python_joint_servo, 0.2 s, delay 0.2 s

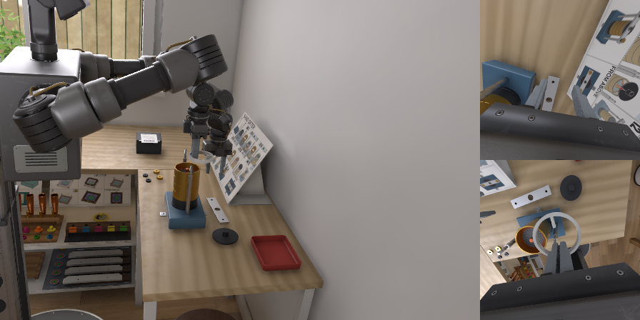R joints 115 -2 -108 96 -69 23 13, 477 9 1044, 0 0 -100, -8 -100 0, 3. L joints 94 17 -117 69 -67 12 54, 621 219 882, 0 0 -100, 100 2 0, 48. Torso joints 754. Base. Camera 162 -1164 1556, 35 85 -39, 94 -32 13
right.servo_j([2.007, -0.033, -1.888, 1.673, -1.196, 0.400, 0.222])
right.gripper.move(0.003)
left.servo_j([1.638, 0.305, -2.048, 1.202, -1.165, 0.218, 0.950])
left.gripper.move(0.048)
torso.move(0.754)
base.move(0.000, 0.000, 0.000)

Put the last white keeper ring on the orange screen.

right.servo_j([1.934, -0.250, -1.895, 1.486, -1.182, 0.385, 0.255])
right.gripper.move(0.000)
left.servo_j([1.636, 0.302, -2.049, 1.198, -1.164, 0.218, 0.950])
torso.move(0.755)
